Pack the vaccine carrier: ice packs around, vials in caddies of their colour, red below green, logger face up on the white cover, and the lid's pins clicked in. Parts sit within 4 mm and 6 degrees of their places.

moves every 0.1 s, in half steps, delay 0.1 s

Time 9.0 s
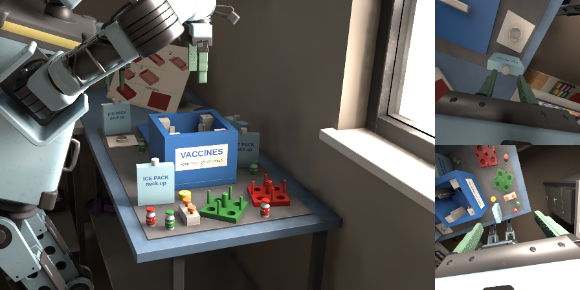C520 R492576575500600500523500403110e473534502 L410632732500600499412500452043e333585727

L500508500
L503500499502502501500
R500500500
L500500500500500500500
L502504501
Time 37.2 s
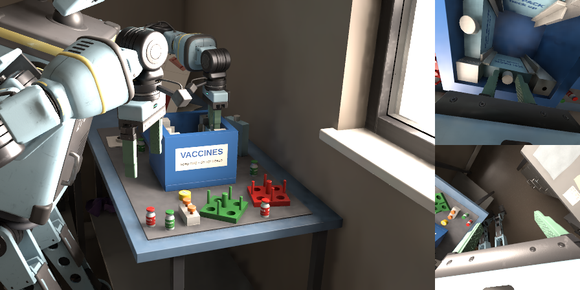C520 R471597486500600500474500403110e419567434 L502637651501600500468500595036e453577711

L500480500
L499460502
L502440507499498502500
L509426516500496500500
L521436542500492500500
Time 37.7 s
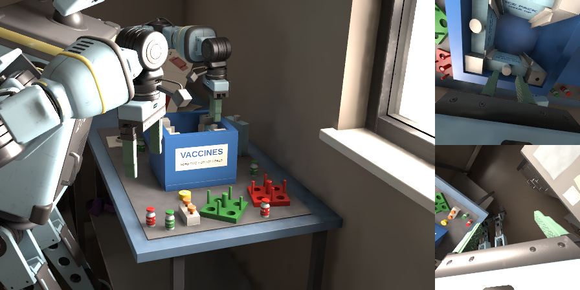C520 R471597486500600500474500403110e419567434 L503626652500600500467500594036e452575711

L531456568500486500503e479482512
L536486583500484500500e476492515
L538514588500482500504e481504512
L537536586501482503500
L538540582500484500505
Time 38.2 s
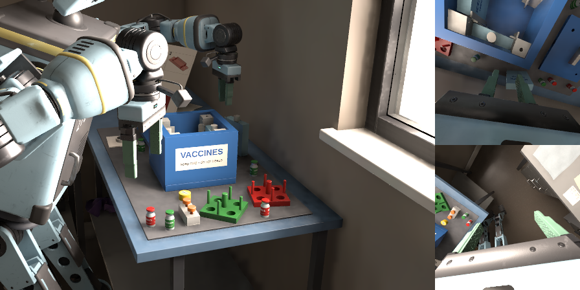C520 R471598486500600500474500403110e419567434 L512621672500600500454500589040e447572714

L537546579501484498500
L534548578503484499500
L528542563500488500500
L522530546500492500500
L511514523
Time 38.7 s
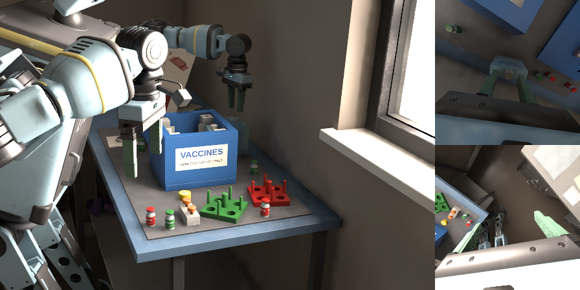C520 R471597486500600500474500403110e419567434 L521633692500600499442501582042e446576715

L502504507
L500500500
hold
L500504500500498500500
L502518501
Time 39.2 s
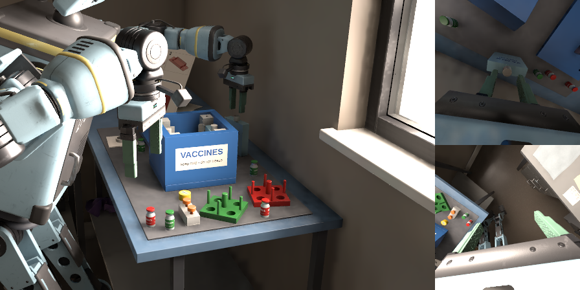C520 R471597486500600500474500403110e419567434 L522634694500600500441500581042e447577715

L502532501
L503534499
L500530500e501502498
L500516500501500498500
hold
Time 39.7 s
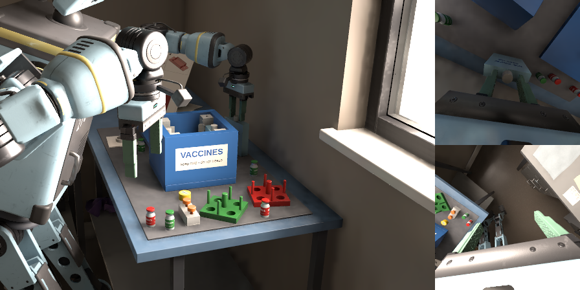C520 R471597486500600500474500403110e419567434 L522642694500600500441500581042e447579714

hold
L500500500500500500468
hold
hold
hold
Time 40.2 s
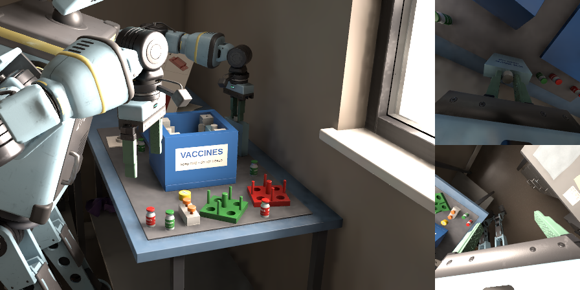C520 R471597486500600500474500403110e419566434 L522642694501600500441500581022e447578714

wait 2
L500496500
L500472500
L500440500
L501410498500498500500
L499392497
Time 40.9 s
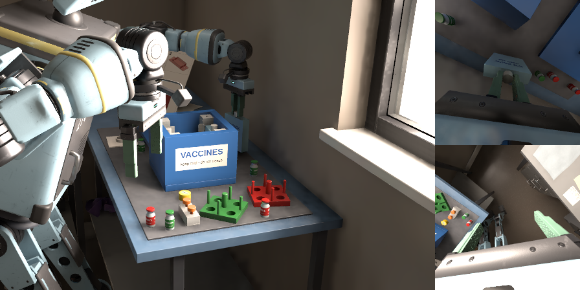C520 R471597486500600500474500403110e419566434 L522636694500600500441500581021e447577715

L494386494500494500500
L489390490500488500500e496460499
L477396481500480500500
L466402475500472500500
L460424471500468500500
